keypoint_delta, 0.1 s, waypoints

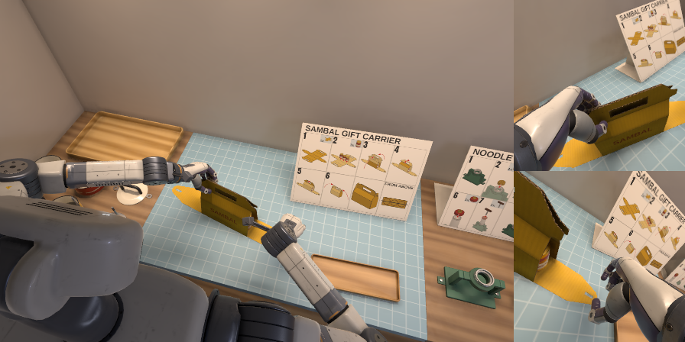R 84 956 463, -4 100 2, 47 0 88, 24, tips 16 20 109, 16 74 108, 6 43 74, -10 40 65, -22 39 59. L -155 895 608, 38 91 -15, -47 5 -88, 14, tips 16 -35 122, 21 -64 124, 4 -66 124, -13 -72 122, -28 -71 109. Base. Camera 1836, 0 80 60, 100 0 0

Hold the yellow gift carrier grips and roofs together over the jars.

R522548500505500489513500498t500496498i500504500m500500501r500500501l501500500 L500506501507500512493501487t500485496i500511497m500506499r500504499l500502500 B500500500
